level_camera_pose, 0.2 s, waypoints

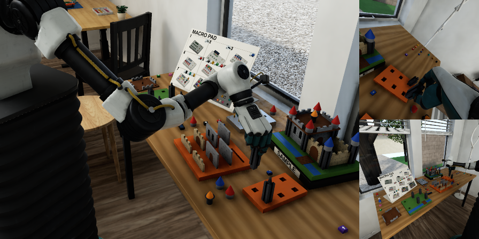R 225 572 821, 1 100 0, 51 -1 -86, 5, tips 16 33 124, 15 63 125, 7 44 66, -10 40 58, -22 41 53. Base. Camera 728, 0 50 87, 100 0 0
R556643455501600500551499414005t500500500i500500500m500500500r500500500l500500500 B500500500

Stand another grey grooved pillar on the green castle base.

R554641461501600500564499423000t501515495i503484495m500500498l500501498
